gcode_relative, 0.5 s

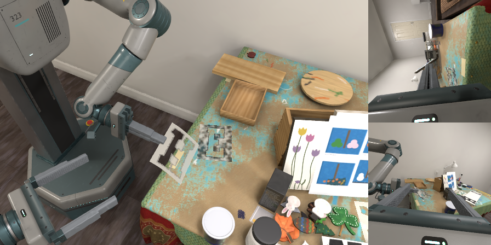R 618 -337 1023, 40 91 -7, 92 -40 1, 128. L 637 -93 894, 98 9 -18, -18 -2 -98, 2. Camera 940 -527 1607, -30 57 -77, 89 47 1

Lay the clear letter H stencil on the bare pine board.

T2 G91 G1 X12.6 Y63.4 Z4.7 A-0.3 B1.3 C9.2 S0.0
